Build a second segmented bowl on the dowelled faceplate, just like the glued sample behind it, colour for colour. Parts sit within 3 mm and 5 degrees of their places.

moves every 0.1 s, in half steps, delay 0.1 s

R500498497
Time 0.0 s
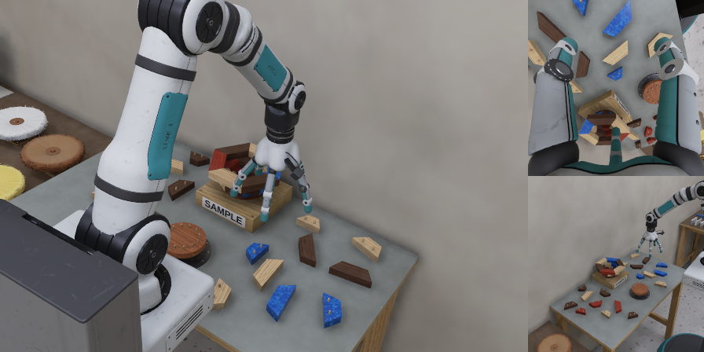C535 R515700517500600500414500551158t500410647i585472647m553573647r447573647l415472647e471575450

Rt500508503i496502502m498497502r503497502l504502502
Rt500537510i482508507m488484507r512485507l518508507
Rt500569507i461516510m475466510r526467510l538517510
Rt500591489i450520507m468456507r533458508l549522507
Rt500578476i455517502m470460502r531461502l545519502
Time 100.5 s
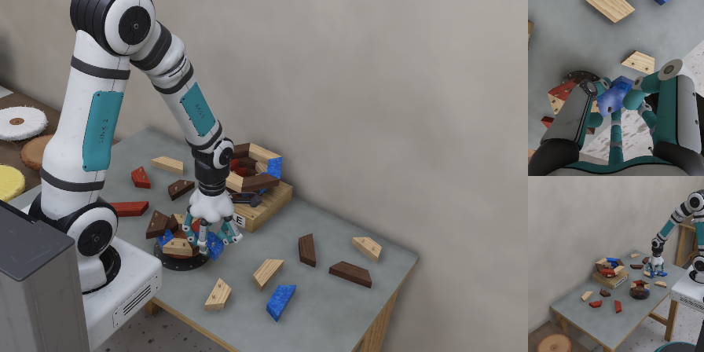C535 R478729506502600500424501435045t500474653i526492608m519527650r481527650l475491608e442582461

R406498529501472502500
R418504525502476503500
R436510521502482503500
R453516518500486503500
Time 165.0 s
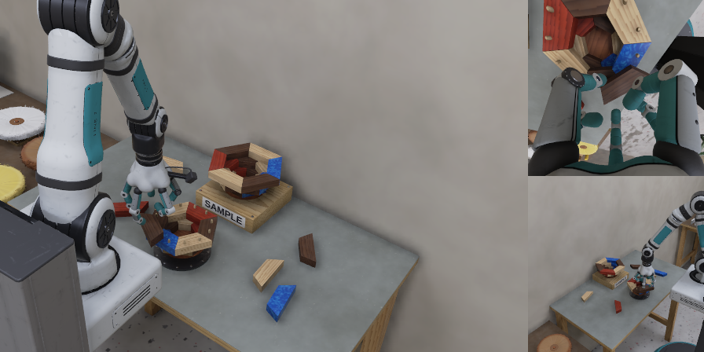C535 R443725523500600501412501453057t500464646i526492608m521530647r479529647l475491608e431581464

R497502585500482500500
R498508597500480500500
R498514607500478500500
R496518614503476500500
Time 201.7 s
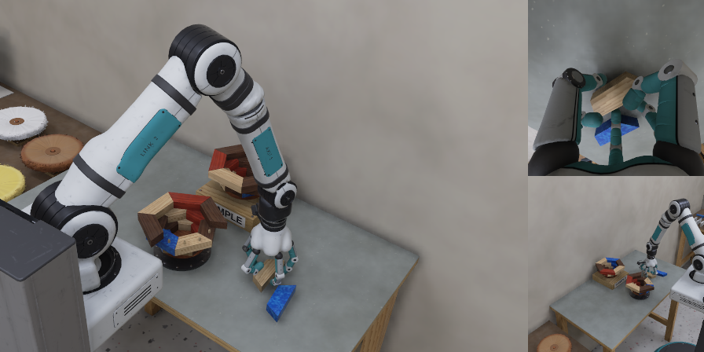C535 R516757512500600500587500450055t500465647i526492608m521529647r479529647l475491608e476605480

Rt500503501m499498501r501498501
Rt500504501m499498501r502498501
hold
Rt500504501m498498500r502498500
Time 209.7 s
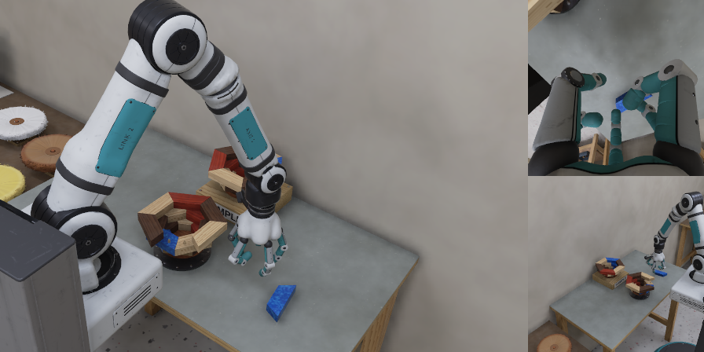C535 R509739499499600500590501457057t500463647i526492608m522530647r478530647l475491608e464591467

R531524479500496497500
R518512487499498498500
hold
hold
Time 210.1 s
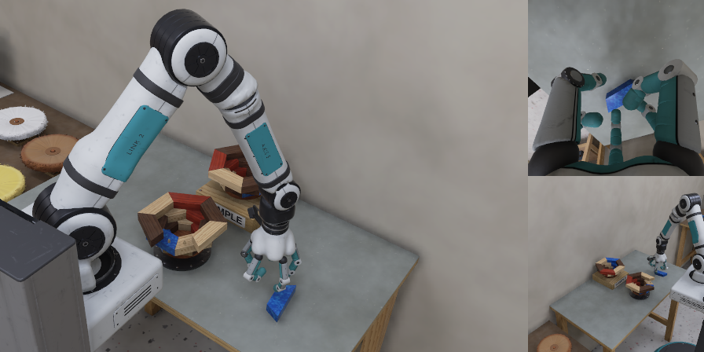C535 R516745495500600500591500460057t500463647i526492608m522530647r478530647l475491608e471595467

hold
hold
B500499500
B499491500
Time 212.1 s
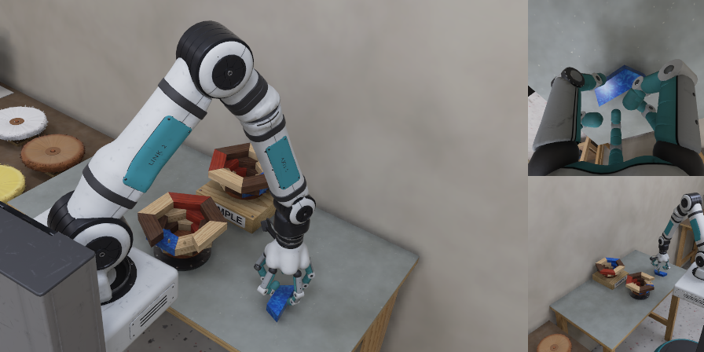C535 R524750489500600500591500460057t500463647i526492608m522530647r478530647l475491608e482598464

R499532498
R498518497
hold
R499500498
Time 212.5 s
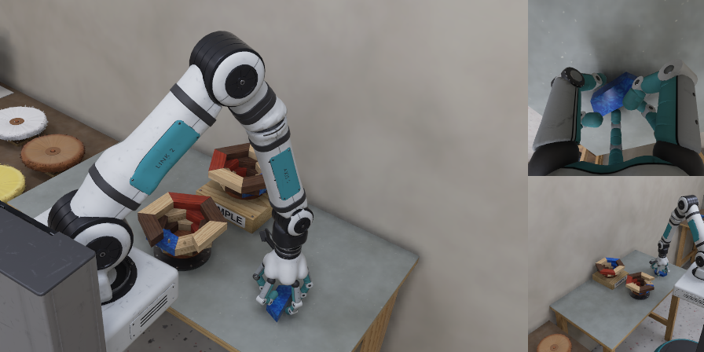C535 R524757490500600500591500460057t500463647i526492608m522530647r478530647l475491608e487602467

hold
Rt500503501m499498501r501498501
hold
Rt500503501
Rt500503501m498498501r502498501
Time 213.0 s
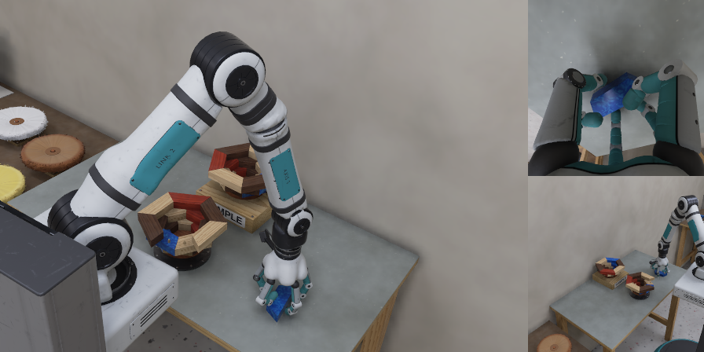C535 R524757490500600500591500460055t500465647i526492608m521529648r479529648l475491608e487603467

Rt500504501
Rm498498500r502498501
Rt500504501m498498500
Rt500504501r501498500
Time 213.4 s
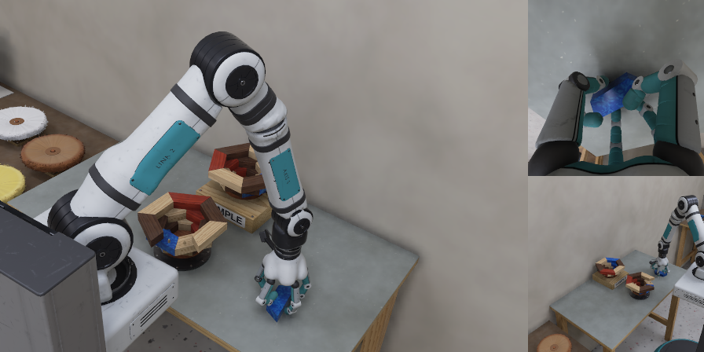C535 R524757490500600500591500460049t500469649i526492608m519527649r480527649l475491608e487603467

Rm499498500r501498500
Rt500504500m499498500r501498500
Rt500504500m499498500r501498500
Rt500504500r501498500
Rt500504500m499498500
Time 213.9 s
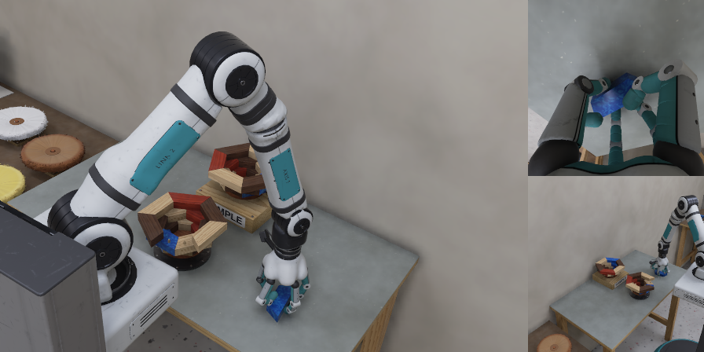C535 R524757490500600500591500460043t500473650i526492608m518525649r482525649l475491608e487603467

R499496498t500504500
R499490498t500504500r501498500
R500482497t500504500
R500470497
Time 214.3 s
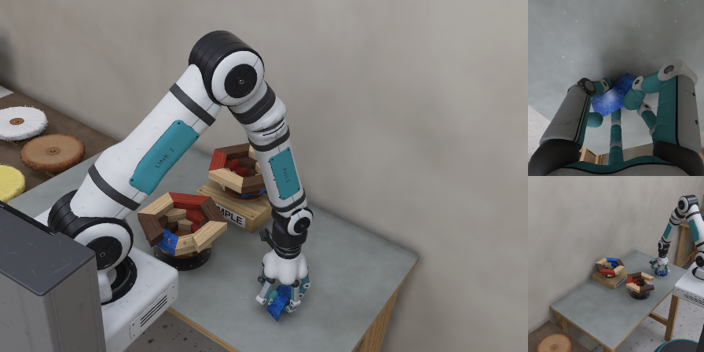C535 R524756490500600500591500460042t500474651i526492608m518525649r482525650l475491608e486602466

R496462498500502500500t500504500
R482454503500510500500
R465450507500518500500
R446448511500528500500
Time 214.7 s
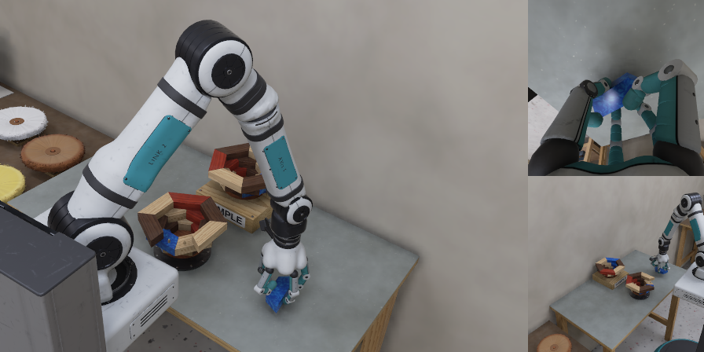C535 R523749490500600500590500457042t500474653i526492608m518525649r482525650l475491608e481597464

R431448515501536502500
R421448518501542502500
R413448518500546500500
R405450520500550500500
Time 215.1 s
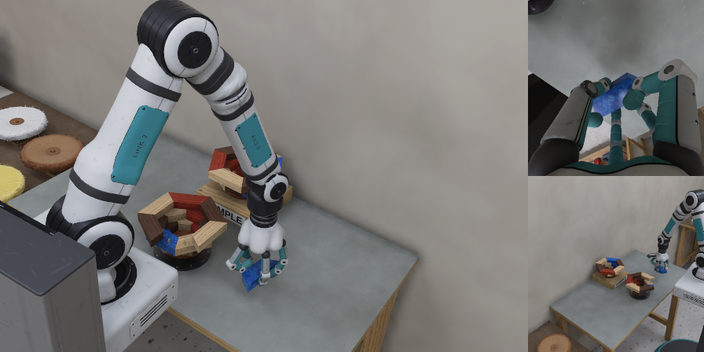C535 R507737494500600500574500433042t500474653i526492608m518525649r482525650l475491608e468588461

R401454522501554502500
R400460524501556502500
R400464524501554502500
R403468524501552502500
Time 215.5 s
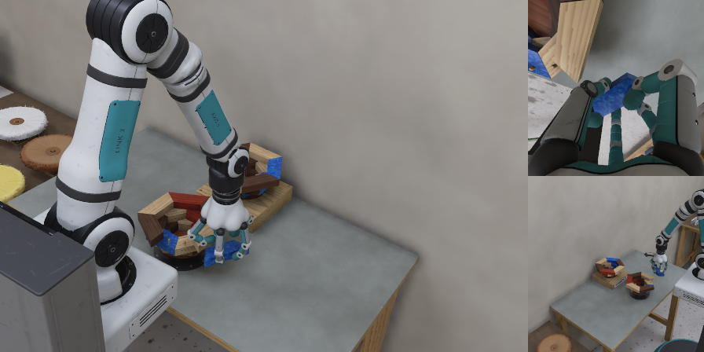C535 R486728499501600500542500409042t500474653i526492608m518525649r482525650l475491608e451582455

R408474525500550503500
R418484525500546503500
R429492522501540502500
R442502519501532502500
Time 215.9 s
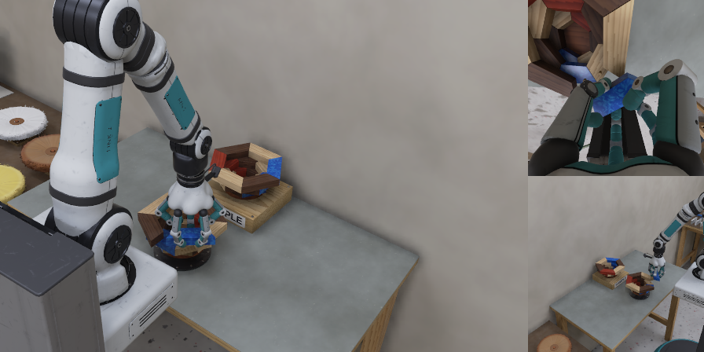C535 R467723504501600500508500400042t500474653i526492608m518525649r482525650l475491608e441579449

R457510516502526503500
R477522513
R493528508501504502500
R501526504
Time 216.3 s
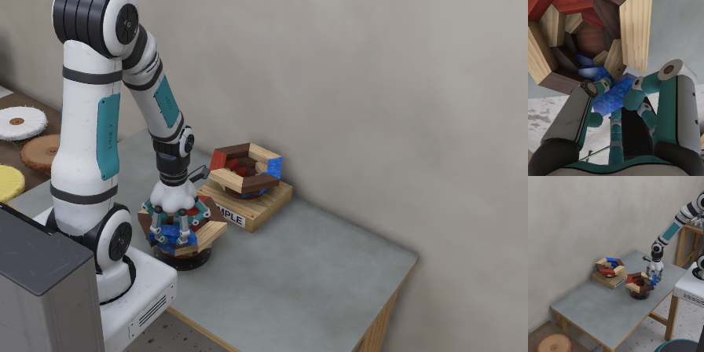C535 R459727507500600500493500400042t500474653i526492608m518525649r482525650l475491608e440580452

R501518502
R502508499
R502502499
hold
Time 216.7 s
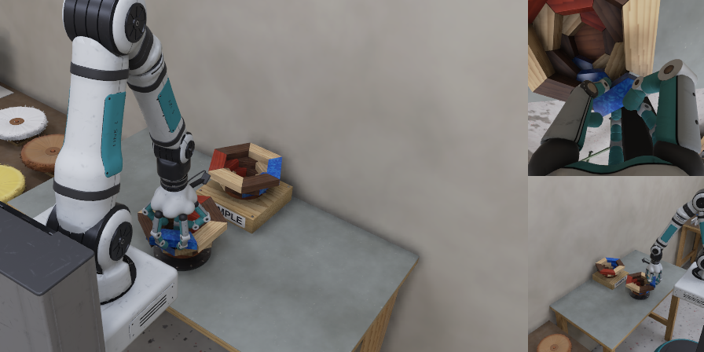C535 R459730508500600501493501400042t500474653i526492608m518525649r482525650l475491608e442581457

hold
hold
hold
R502498496
hold
R503498498
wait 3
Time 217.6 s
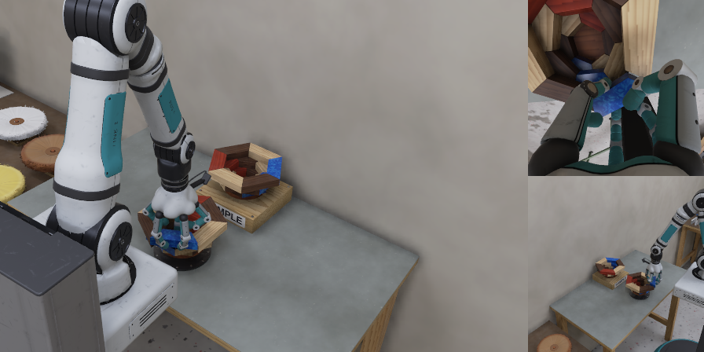C535 R460730508500600501493501400042t500474653i526492608m518525649r482525650l475491608e442581457

R501500504
R502502509498498501500
R502504506
R503504500
R502504499
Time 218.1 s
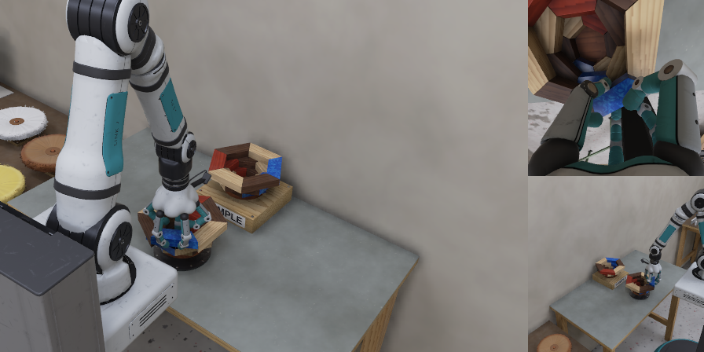C535 R460731510500600500494500400042t500474653i526492608m518525649r482525650l475491608e443582460

R500506497
R500506497
hold
hold
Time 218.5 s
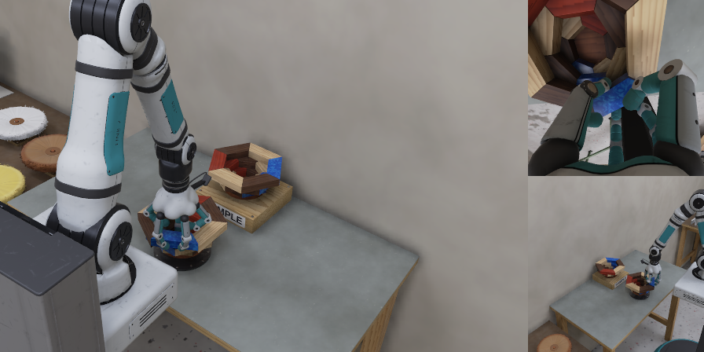C535 R460733510500600500494500400042t500474653i526492608m518525649r482525650l475491608e443582461

hold
R502500499
R502504499
R500504497
R500502497
